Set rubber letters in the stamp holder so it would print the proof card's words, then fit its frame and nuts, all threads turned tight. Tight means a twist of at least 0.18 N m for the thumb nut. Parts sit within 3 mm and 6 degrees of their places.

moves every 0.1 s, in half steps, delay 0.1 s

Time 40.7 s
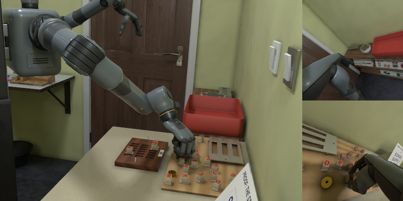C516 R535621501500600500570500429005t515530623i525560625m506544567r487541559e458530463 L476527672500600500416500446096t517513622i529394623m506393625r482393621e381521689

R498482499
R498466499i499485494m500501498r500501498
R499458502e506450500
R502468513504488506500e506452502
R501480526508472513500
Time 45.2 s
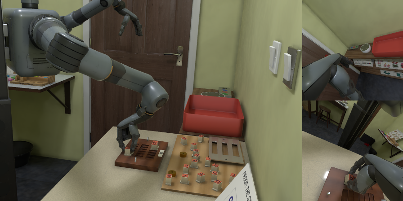C516 R487618512503600493414506551006t517530623i525560625m506545563r486543556e448529457 L476527672500600500416500446096t517513622i529394623m506393625r482393621e381521689

R503506492518500509500
R502506494509500503500
R501502498504500501500
hold
R500502500t503515495i499486495
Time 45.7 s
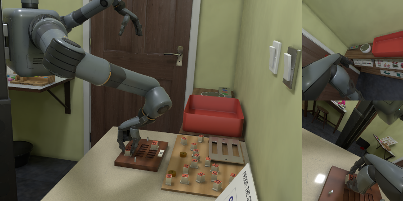C516 R487619511499600502414498552006t517530623i525560625m506545563r486543556e446532457 L476527672500600500416500446096t517513622i529394623m506393625r482393621e381521689

hold
Rt502513496i499488496
Rt501505499i500495498
Rt500499500i500500499
Rt500499500i500501500
Rt500498500i500501500
Rt501498500i500502500
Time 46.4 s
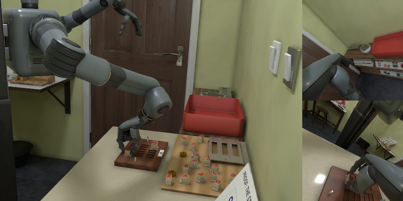C516 R487619511499600502414498552008t516529623i525562625m506545563r486543556e446532457 L476527672500600500416500446096t517513622i529394623m506393625r482393621e381521689

Rt501497500i500502500
hold
Rt500500501i500502500m500499504r500498504
Rt500501500i500502500m500500506r500497506
Rt500501500m500501507r500497507
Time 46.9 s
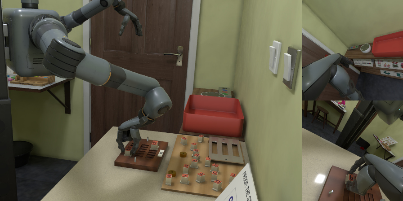C516 R487619511499600502414498552012t517526624i525565625m506544567r487541560e446532457 L476527672500600500416500446096t517513622i529394623m506393625r482393621e381521689

Rm500500506r500499506
R500498500m500499505r500500504
R500492500m500499504
R500482500r500500501
R500474500r500500501
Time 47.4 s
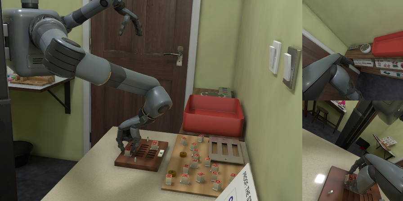C516 R487617511499600502414498552011t517527623i525566625m506544574r487540566e446531457 L476527672500600500416500446096t517513622i529394623m506393625r482393621e381521689

R499472497
R512476489500512500500e493486495
R531482477503530499500t500497500i500503500e484492492
R558486457505550498500e477508492
R581488440506570496500e473520493
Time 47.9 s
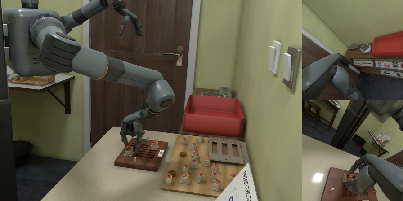C516 R494611506500600503427498569014t517525623i525568625m506544575r487540567e443529455 L476527672500600500416500446096t517513622i529394623m506393625r482393621e381521689

R592490433506580494500e477516494
R592494433506582494500
R594494433505582491500
R593494435503582491500e484514498
R593498435501582490500e492506499
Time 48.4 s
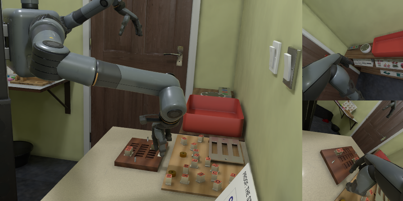C516 R520609488510599505496496600016t517524623i525569625m506544575r487540567e437534454 L476526672500600500416500446096t517513622i529394623m506393625r482393621e381521689

R594500433500582489500
R594500433498582489500e506494500
R594502438497582490500e518478502
R591504441497578490500e534466506
R590506443494576492500
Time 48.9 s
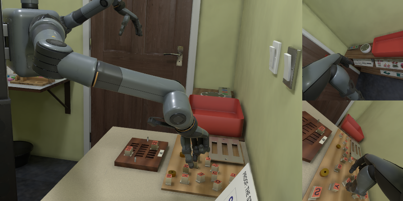C516 R546610469516598493567494574016t517524623i525569625m506544575r487540567e442531455 L476527672500600500416500446096t517513622i529394623m506393625r482393621e381521689

R573508456494560492500
R549506471494540492500
R525504483497522497500
R508500494
hold
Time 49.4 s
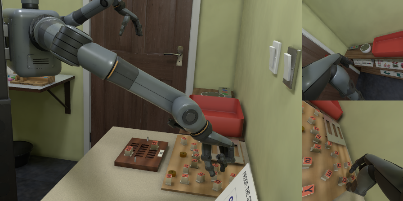C516 R558612462516598485588493548016t517524623i525569625m506544575r487540567e451524459 L476527672500600500416500446096t517513622i529394623m506393625r482393621e381521689

hold
R503516499499498497500
R504532499
R503538499
R500532500
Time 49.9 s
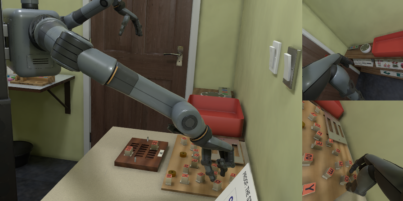C516 R558617461517597485587493549016t517524623i525569625m506544575r487540567e452529459 L476527672500600500416500446096t517513622i529394623m506393625r482393621e381521689

R498524499
R500514500498500499500t500503500i500498500
Rt500505500i500496500
Rt500505500
R500500500t500504500i500496500
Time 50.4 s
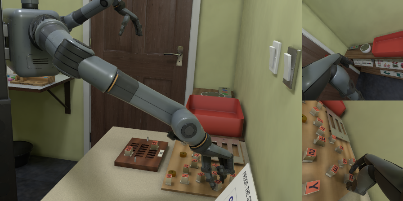C516 R558621461517597484587493549010t517528623i525565625m506544575r487540567e452532460 L476527672500600500416500446096t517513622i529394623m506393625r482393621e381521689

Rt500503500i500496500
Rt500503500i500496500
Rt500499500i500499500
Rt501505498i500495498m500500499r500500499
Rt501511497i499489496m500500497r500500497
Rt502515496i499486495
Rm500500497r500500497
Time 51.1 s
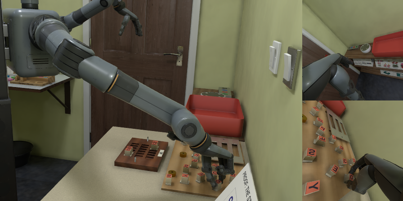C516 R558621461517597484587493549005t516531623i525562624m506544573r487540565e452532460 L476527672500600500416500446096t517513622i529394623m506393625r482393621e381521689

Rt502514496m500500497r500500497
Rm500500497r500500497
Rm500500497r500500497
Rt504513496m500500497r500500497
hold
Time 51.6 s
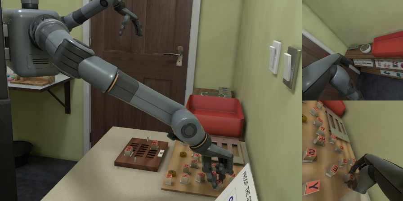C516 R558621461517597484587493549005t515532623i525561624m506544568r487540560e452532460 L476527672500600500416500446096t517513622i529394623m506393625r482393621e381521689

R498498499m500500497r500501498
R498490499
R500480500
R500468500i499486495m500501498r500501499
R499460504501500503500e503460497
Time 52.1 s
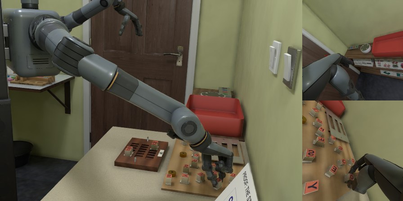C516 R558618461517597484587493548005t516532623i525562624m506544565r487541558e452529459 L476527672500600500416500446096t517513622i529394623m506393625r482393621e381521689

R497466516501506509500e516448503
R496478530502516513500e520448509
R489486543502524520500e519456511
R482488555500530523500e514470509
R475490563499536521500e510478508
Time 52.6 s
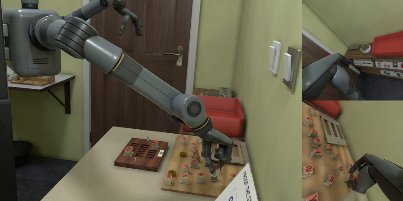C516 R556611469503599483593504537005t516532623i525562624m506545563r487542557e456517461 L476527672500600500416500446096t517513622i529394623m506393625r482393621e381521689

R466492571498540518500e503486503
R456494576495540515500
R449494577492540510500
R440496579492540504500
R431498582492540497500
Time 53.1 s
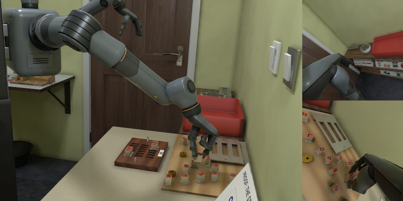C516 R543609489482597481598518500005t516532623i525562624m506545563r487542557e456514462 L476527672500600500416500446096t517513622i529394623m506393625r482393621e381521689

R421502580491538490500
R414504582490540486500
R407506582491540482500
R405508581492538476500
R419510567493530476500e503582510
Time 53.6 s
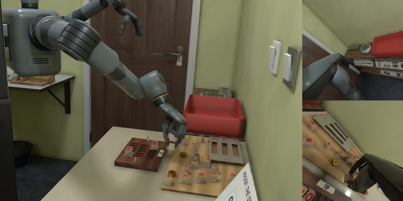C516 R523610509486597479594506467005t516532623i525562624m506545563r487542557e456522461 L476527672500600500416500446096t517513622i529394623m506393625r482393621e381521689

R441510547495522483500e504566512
R465510526499512491500
R486506510
hold
hold
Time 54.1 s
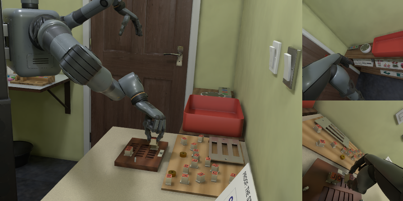C516 R509611520496597478587492451005t516532623i525562624m506545563r487542557e456537463 L476527672500600500416500446096t517513622i529394623m506393625r482393621e381521689

R500502500502502501500
R501512498515506505500
R501524498525506509500
R501526498519504507500
R500524500
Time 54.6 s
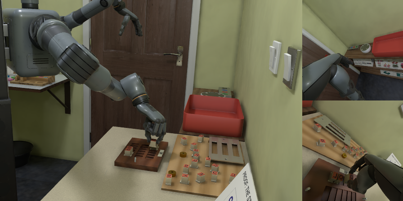C516 R509615520491599489585502447005t516532623i525562624m506545563r487542557e453536461 L476527672500600500416500446096t517513622i529394623m506393625r482393621e381521689

R500518500
R500510500
R501504498
R503502497496500499500
R500504500485500495500
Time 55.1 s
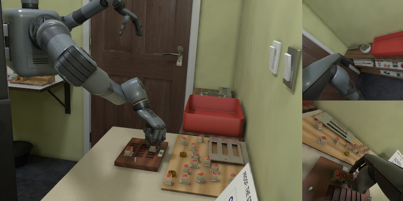C516 R509618520491599490585503447005t516532623i525562624m506545563r487542557e453538462 L476527672500600500416500446096t517513622i529394623m506393625r482393621e381521689

R497506508475500491500
R497506508481500493500t505514496r500501499
R498504506491500497500
hold
hold
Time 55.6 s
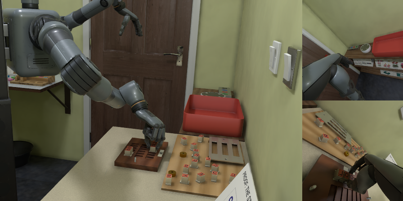C516 R509620521496597477585491448005t517531623i525561624m506545563r486543556e456545466 L476527672500600500416500446096t517513622i529394623m506393625r482393621e381521689

hold
hold
Rt502511497i499490496
Rt501504499i500496499
Rt500499500i500501500
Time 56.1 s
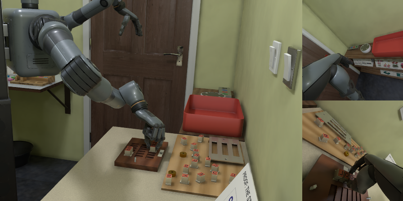C516 R509620521496597477585491448006t517531623i525562624m506545563r486543556e456545466 L476527672500600500416500446096t517513622i529394623m506393625r482393621e381521689

Rt500498500i500501500
R500502500t500498500i500502500
Ri500501500
R500500500
hold
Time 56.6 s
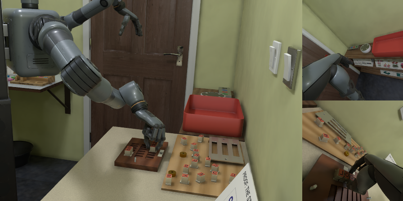C516 R509620521496597477585491448009t517529623i525564625m506545563r486543556e456545466 L476527672500600500416500446096t517513622i529394623m506393625r482393621e381521689

Rt500499500m500499504r500499503
Ri500501500m500499507r500499505
R500498500t500498500i500502500m500498507r500499505
R500490500m500500506r500499505
R500480500m500500505r500499505
R500474500r500499504e506480496
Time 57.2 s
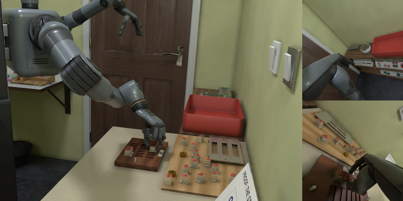C516 R509618521496597477585491448011t517527623i525566625m506543572r487541563e456545466 L476527672500600500416500446096t517513622i529394623m506393625r482393621e381521689

R501472496r500499503e506476496
R512474483502502501500e498466487
R523478464506502500500t500499500i500501500e491452482
R543482439511502498500e484422473
R556486420514500496500t500499501e476412472
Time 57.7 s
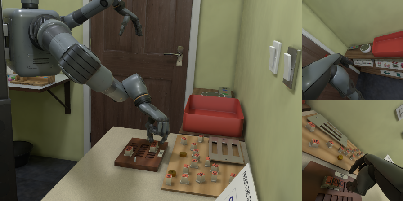C516 R515611513496598482584493446012t517526623i525567625m506543574r487540566e455531461 L476527672500600500416500446096t517513622i529394623m506393625r482393621e381521689

R562490416516500497500e474428478
R562494414516502497500e471456481
R562498416517502495500e468484482
R558504421515502495500
R543510439510502497500
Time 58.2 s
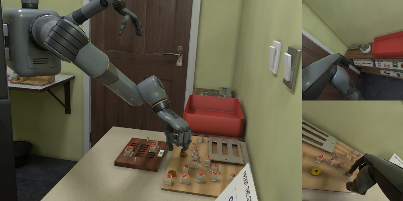C516 R532611490499600497583499444013t517526624i525567625m506543574r487540566e447521456 L476527672500600500416500446096t517513622i529394623m506393625r482393621e381521689

R527510461507500498500
R513506481503500497500
hold
hold
hold
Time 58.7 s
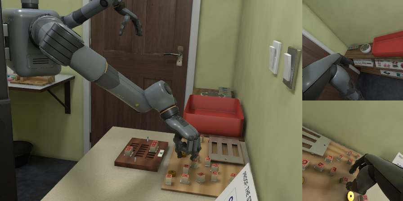C516 R535612485500600500583500444013t517526624i525567625m506543575r487540566e446523456 L476527672500600500416500446096t517513622i529394623m506393625r482393621e381521689

R503516499
R503530497
R503532499e509516505
R500530500e509516505
R500524500
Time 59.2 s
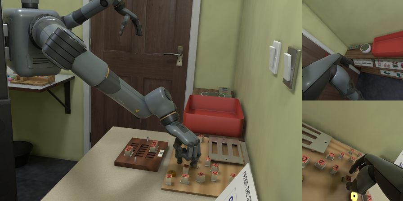C516 R536619485500600500583500444013t517526624i525567625m506543575r487540566e447527457 L476526672500600500416500446096t517513622i529394623m506393625r482393621e381521689

R499516502t500504500i500499501
Rt500506500i500496501
Rt500506500i500495500
Rt500506500i499493500
Rt500505500i499493500
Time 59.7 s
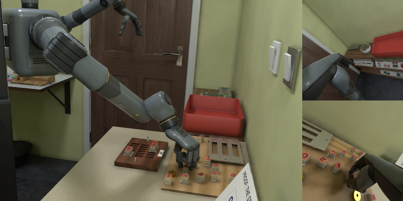C516 R536621485500600500583500444005t517532624i525563625m506543575r487540566e447529457 L476527672500600500416500446096t517513622i529394623m506393625r482393621e381521689

Rt500501499i500498499
Rt501507498i499493497m500500499r500500499
Rt502513496i499488495m500500497r500500497
Rt502517494i499485494
Rm500500497r500500497
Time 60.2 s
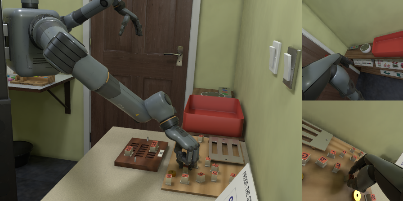C516 R536621485500600500583500444002t516534623i525560625m506544572r487540564e447529457 L476527672500600500416500446096t517513622i529394623m506393625r482393621e381521689

Ri499484494m500500497r500500497
Rt504515495m500500497r500500497
Rm500500497r500500497
hold
R500498500m500500497r500501497
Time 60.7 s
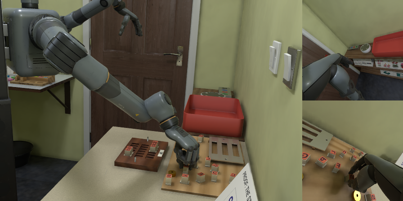C516 R536621485500600500583500444001t515534623i525560625m506544568r487540560e447529457 L476527672500600500416500446096t517513622i529394623m506393625r482393621e381521689

R501490498
R499482497t505515495m500500497
R498468499m500501498r500501499
R497458501501498503500
R491456507502486505500
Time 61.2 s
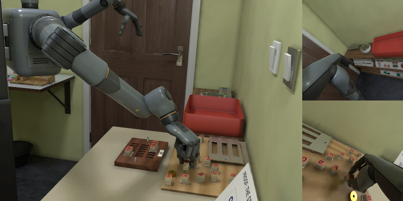C516 R536614485499600500583501445002t515534623i525560625m506544564r487542557e447523456 L476527672500600500416500446096t517513622i529394623m506393625r482393621e381521689

R481458517503470510500
R470462523504450514500e452494481
R461466531507434517500e431532478
R457474531510428514500e432546482
R455482531511426510500e436552490
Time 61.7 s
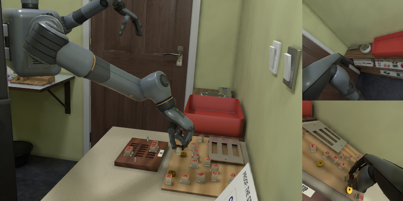C516 R527604492487599503599513491002t515534623i525560625m506545564r487542557e433525452 L476526672500600500416500446096t517513622i529394623m506393625r482393621e381521689

R453492530509424503500e441564498
R456498535511424500500e449566505
R454506535508424494500e461552507
R452512534508424490500t506515496m500500499r500501499e473520503
R452520534505426487500
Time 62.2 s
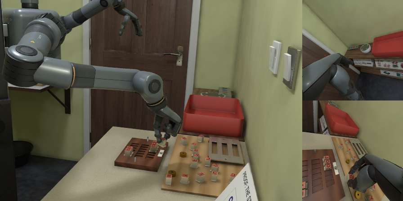C516 R514604501489599502581508558002t516534623i525560625m506545564r487542557e420538452 L476527672500600500416500446096t517513622i529394623m506393625r482393621e381521689

R457528531502432484500
R467534522500448487500
R478534513499466491500
R489522507499482496500
hold
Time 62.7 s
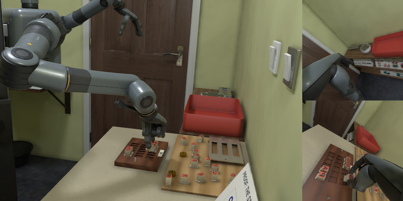C516 R507611506500600500550500587002t517534624i525560625m506545563r486543556e418540452 L476527672500600500416500446096t517513622i529394623m506393625r482393621e381521689

R500500500500500500500
hold
R500502500499500502500
R504510501490502509500
R508520501479502516500
R506524500485502514500
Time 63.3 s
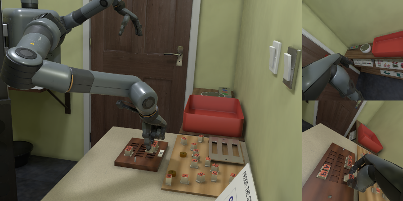C516 R507614506493599492550510586002t517534624i525560625m506545563r486543556e424538452 L476526672500600500416500446096t517513622i529394623m506393625r482393621e381521689

R502524501t503516495
R498516499
R498508499
R502506501501500498500
R505504504503500497500
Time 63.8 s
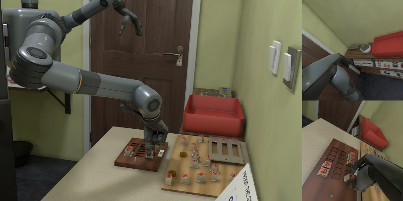C516 R508618506491599491551513585002t517534624i525560625m506545563r486543556e426539453 L476526672500600500416500446096t517513622i529394623m506393625r482393621e381521689

R500502500510500489500
R496504494517500483500
R492506493515500486500
R493504495507500492500
hold
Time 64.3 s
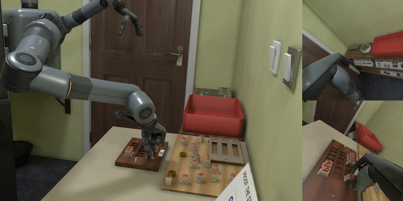C516 R507619505502600501551498586002t517534624i525560625m506545563r486543556e418543453 L476526672500600500416500446096t517513622i529394623m506393625r482393621e381521689

R500502500500500500500
hold
hold
Rt503512497i499488496
Rt501504499i500496499
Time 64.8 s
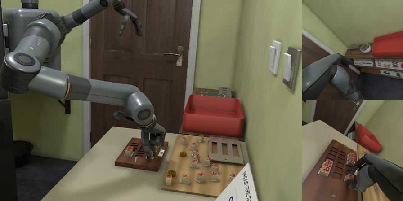C516 R507619506502600501551498586002t517534624i525560625m506545563r486543556e418543453 L476527672500600500416500446096t517513622i529394623m506393625r482393621e381521689

Rt500499500i500501500
Rt500499500i500501500
Rt500498500i500502500
Rt500498500i500502500
Rt500497500i500503500
Rt500497500m500500501r500500501
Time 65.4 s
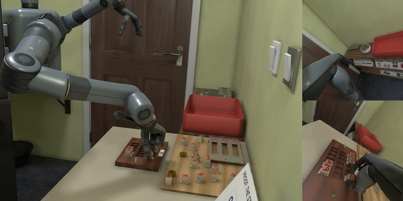C516 R507619505502600501551498586008t516530624i525564625m506545563r486543556e418543453 L476527672500600500416500446096t517513622i529394623m506393625r482393621e381521689

Ri500501500m500499506r500499505
Rt501499500m500498507
Rm500499507r500499505
Rm500500506r500499505
Rm500501504r500499505
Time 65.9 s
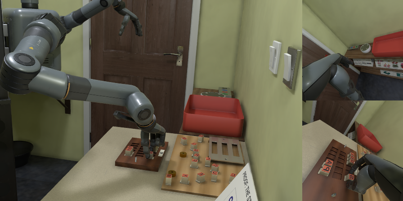C516 R507619506502600501551498586009t517528624i525565625m506543572r487541563e418543453 L476527672500600500416500446096t517513622i529394623m506393625r482393621e381521689

Rm500501503r500499504
R500498500
R500490500
R500482500
R500474500
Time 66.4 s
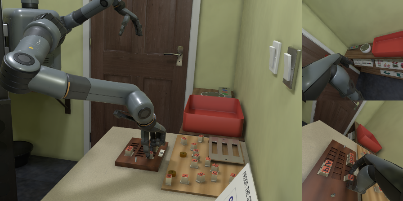C516 R507617505502600501551498586010t517528624i525565625m506544575r487540567e418542453 L476527672500600500416500446096t517513622i529394623m506393625r482393621e381521689

R503470499
R517474489
R538482475500502500500t500498500i500501500
R568486458t500496500i501503500e550500503
R592486445499504502500
